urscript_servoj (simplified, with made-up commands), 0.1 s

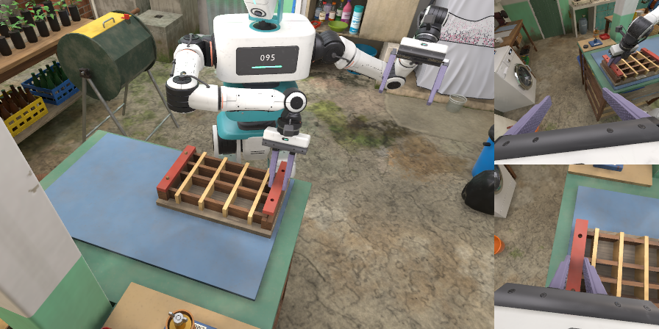R joints 94 8 -93 97 -106 95 113, 473 -6 978, 33 -15 -93, -43 -90 0, 31. L joints -5 63 65 123 -72 104 -8, 344 390 1192, 63 -44 -64, -57 -82 0, 128. Torso joints 391. Base. Camera 1147 -200 1701, -73 10 -68, 12 99 2
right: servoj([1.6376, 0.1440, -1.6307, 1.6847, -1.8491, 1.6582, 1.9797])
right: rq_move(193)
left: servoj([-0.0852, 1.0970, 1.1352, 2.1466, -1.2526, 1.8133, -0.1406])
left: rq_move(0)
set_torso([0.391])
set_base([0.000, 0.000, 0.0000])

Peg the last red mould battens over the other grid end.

right: servoj([1.6341, 0.1437, -1.6334, 1.6844, -1.8528, 1.6558, 1.9806])
right: rq_move(254)
set_base([0.000, 0.000, 0.0002])
